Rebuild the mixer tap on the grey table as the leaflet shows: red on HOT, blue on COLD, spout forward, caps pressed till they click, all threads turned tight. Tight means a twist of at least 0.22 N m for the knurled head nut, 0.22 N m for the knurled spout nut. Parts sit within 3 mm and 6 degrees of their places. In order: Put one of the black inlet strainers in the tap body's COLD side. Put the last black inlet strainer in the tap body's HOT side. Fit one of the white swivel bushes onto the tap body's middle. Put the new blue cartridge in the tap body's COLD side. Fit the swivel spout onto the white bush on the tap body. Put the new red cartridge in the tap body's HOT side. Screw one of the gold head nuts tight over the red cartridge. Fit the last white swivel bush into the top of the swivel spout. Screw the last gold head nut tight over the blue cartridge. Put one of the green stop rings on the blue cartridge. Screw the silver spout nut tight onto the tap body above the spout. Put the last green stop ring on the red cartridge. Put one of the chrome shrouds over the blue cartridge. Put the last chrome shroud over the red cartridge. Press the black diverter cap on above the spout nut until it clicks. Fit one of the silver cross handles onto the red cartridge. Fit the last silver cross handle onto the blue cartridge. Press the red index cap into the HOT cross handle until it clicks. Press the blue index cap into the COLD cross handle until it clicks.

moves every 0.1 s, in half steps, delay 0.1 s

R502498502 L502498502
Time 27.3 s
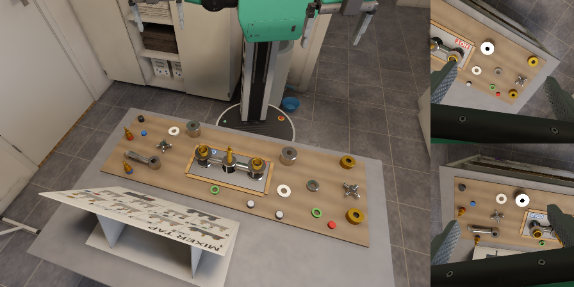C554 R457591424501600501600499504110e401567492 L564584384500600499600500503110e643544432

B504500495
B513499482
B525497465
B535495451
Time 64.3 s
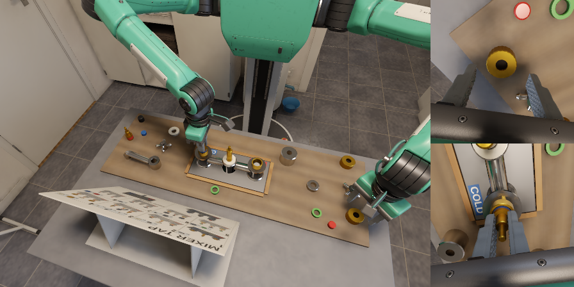C554 R483658364500600500471500404015e422566424 L594668311500600499453500588064e656583375

hold
R498498502500500498513
hold
hold
hold
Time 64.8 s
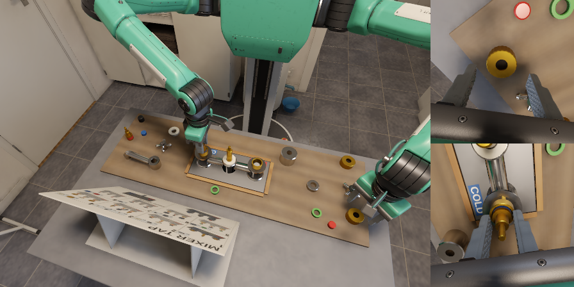C554 R483658363500600501471501404028e422567425 L594668311500600499453500588064e656583375

R500494504
R500484504
R496464504
R490444503
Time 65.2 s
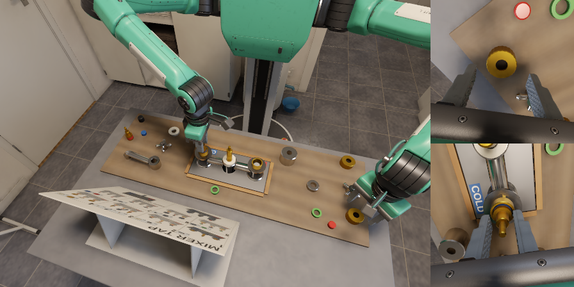C554 R482652364500600501471501404028e422565426 L594668311500600499453500588064e656583375

R474440501
R452452501500502500500
R428472500500504500532e470496533
R407494500e464506536
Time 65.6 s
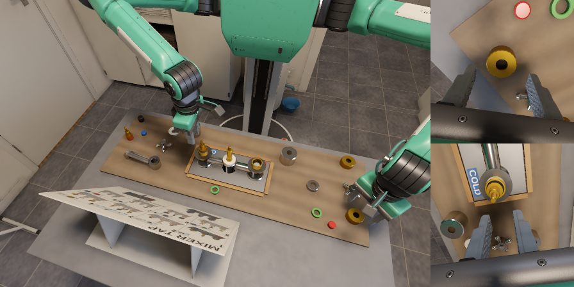C554 R473644363500600500469500405029e416562433 L594668311499600499453500588064e656583375

R401514499500504500500e462520532
R401526499e465526528
R410530498500502502500
R424532499500502502500
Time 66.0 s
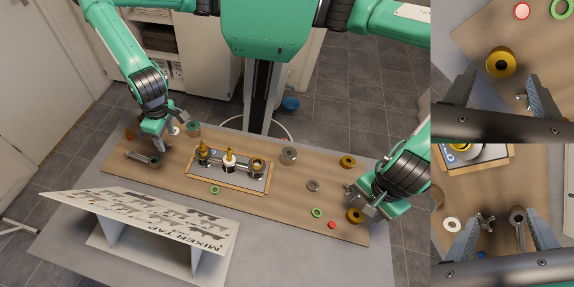C554 R452649362501600500467501405060e408566440 L593668311500600499453500588064e656583375

R439528501
R452524501
R468520500
R482514502
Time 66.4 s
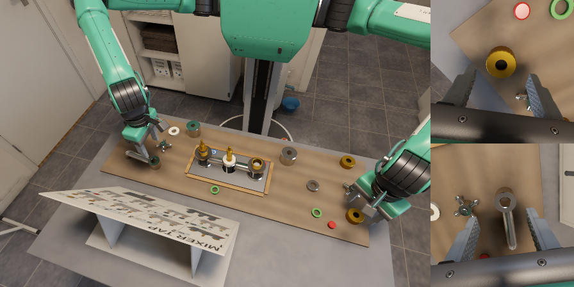C554 R441655361500600500467500406060e404571443 L593668311500600499453500588064e656583375

R492508503
hold
hold
hold
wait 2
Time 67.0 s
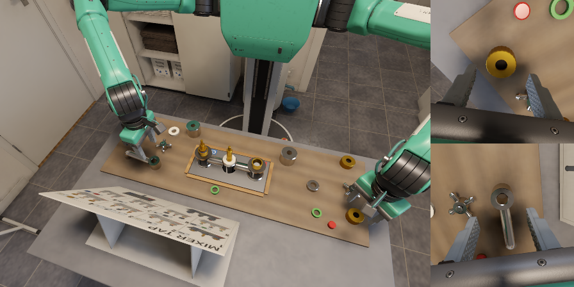C554 R440656362500600500467500406060e404571443 L593668311500600499453500588064e656583375

R502498500
hold
hold
hold
R500514504500502500500
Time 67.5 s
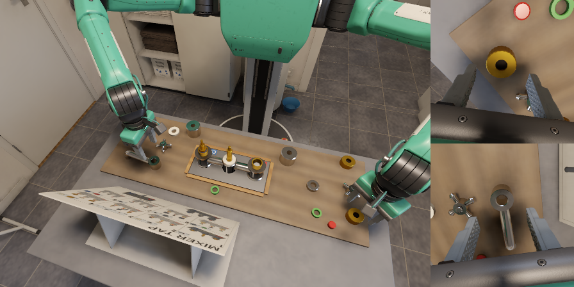C554 R440656361500600500467500406060e404571443 L593668311500600499453500588064e656583375

R500530504
R500546502
R500554502500502500500e504524484
R500558502e506526481
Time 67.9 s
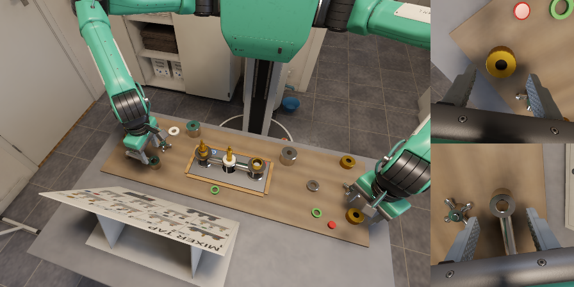C554 R440666361500600501465501406060e404576440 L593668311500600499453500588064e656583375

R500556502e506528481
R502548504e504526486
R500536502e503522488
R500522502e505514489
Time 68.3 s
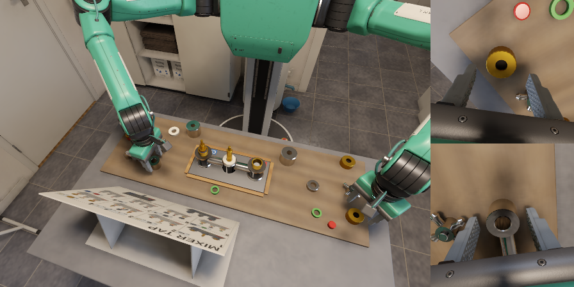C554 R440677361500600501465501406060e405580438 L593668311500600499453500588064e656583375

R500512502
hold
hold
R500498504498500500460
